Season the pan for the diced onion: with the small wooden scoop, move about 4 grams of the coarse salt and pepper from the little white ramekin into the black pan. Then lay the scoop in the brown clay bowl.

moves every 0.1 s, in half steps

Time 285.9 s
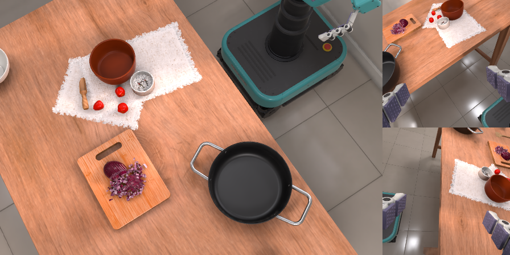C572 R462763506522565427409487460116e533665556 L567756410424564489488503599116e606664505

R503496501 L503498501
R503502501 L503502501
R503512501e497516499 L503512501e502514499
R503528501e497532499 L503528501e500530500
R501544502e497548499 L501544502e502546499
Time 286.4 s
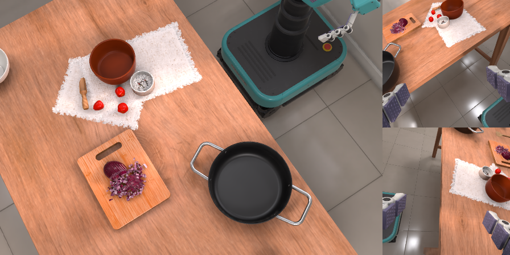C572 R462765506522565427409487460116e533667556 L567758410424564489488503599116e606665504

R501558502e493556500 L501558502e501550490
R501562502e490558499 L501562502e501552487
R503560501e493558500 L503560501e501552490
R502554499e497556499 L503556501e499554496
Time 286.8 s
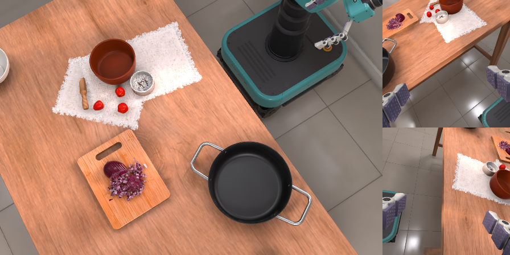C572 R462775506522565427409487460116e532676556 L567768410424564489488503599116e607674503

R503550501e500556500 L503552501e500554500
R503550501e500556500 L503550501e500556500
R503552501e500556500 L503552501e500556500
R503552501e500556500 L503552501e500556500
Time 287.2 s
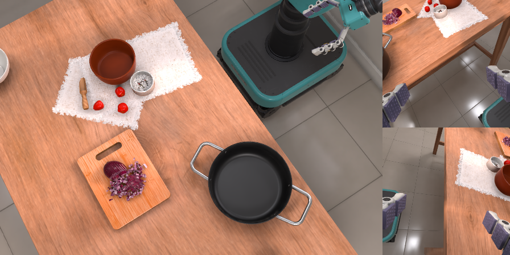C572 R462783506522565427409487460116e532685556 L567776410424564489488503599116e607683503

R501552502e497556499 L503554501e502556499
R501552502e500556500 L503552501e500556500
R501546502e503554501 L503548501e499558506
R503534501e507548500 L501534502e500554514
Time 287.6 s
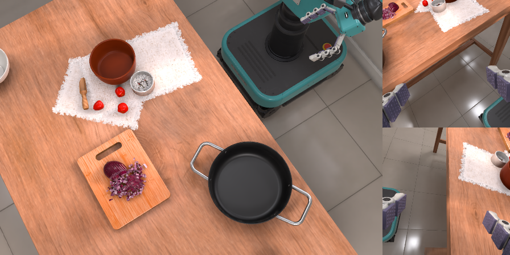C572 R462793506522565427409487460116e532694556 L567786410424564489488503599116e607692503

R503518501 L501518502e499536513
Le500518507
L503500501
hold
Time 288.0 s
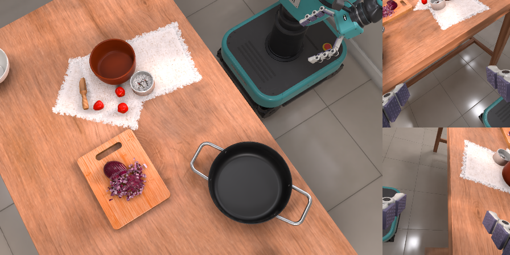C572 R462796506522565427409487460116e533698556 L567788410424564489488503599116e606696505

hold
hold
L500498500
L486498497
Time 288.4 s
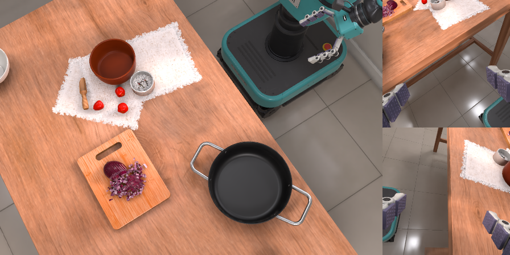C572 R462796506522565427409487460116e533698556 L567789410424564489488503599116e606696505

L466500496500500500496
L433502489
L402504483501498502493
L379504480
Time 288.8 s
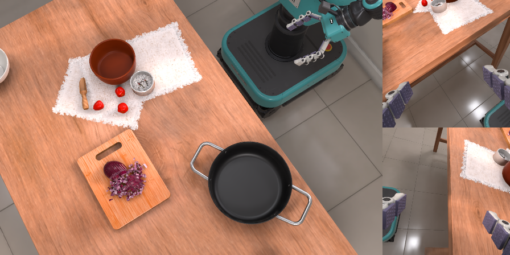C572 R462796507522565427409487460116e533698556 L555790408424564489488503599109e610696503

L366504479504498502497
L361502479
L359502479502498503496
L359502479
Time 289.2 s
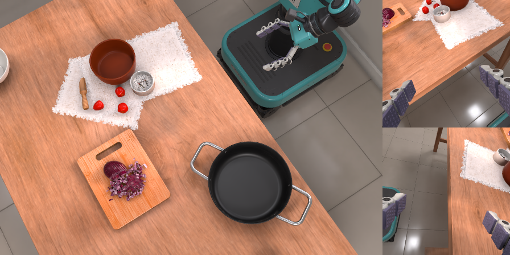C572 R462796506522565428409487460116e533698556 L533791404424564490487501599102e612694491

L357502480501498502500
L359502479501498502497
L357502480501500502494
L359504479502500503500
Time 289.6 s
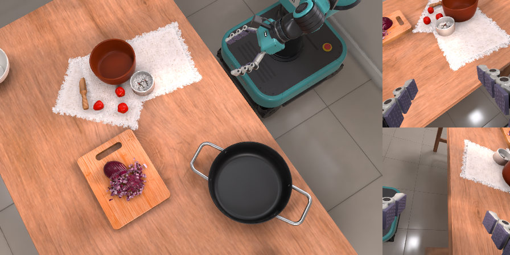C572 R462796506522565428409487460116e533698556 L512792400424565490487500599096e606693478

L359504479502500503497
L357504477502498503500
L357502477501498502497
L357502477501498502500
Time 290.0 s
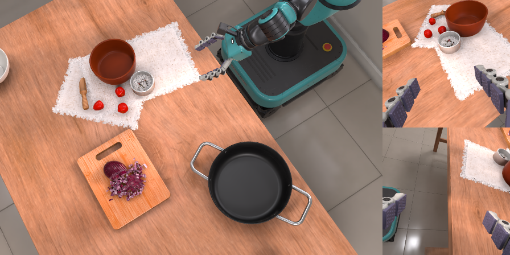C572 R462796506522565428409487460116e533698556 L486793396424564490486499599090e595696466

L359502479503498501497
L359504479
L359504479502498503497
L357504477502498503500
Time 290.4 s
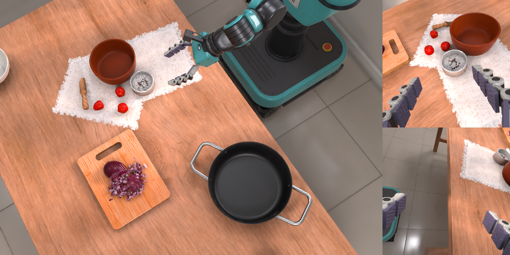C572 R462796506522565428409487460116e533698556 L463794392424564491485497599083e582701457

L357502477502498503497
L357502477
L357502477501498502496
L357504477
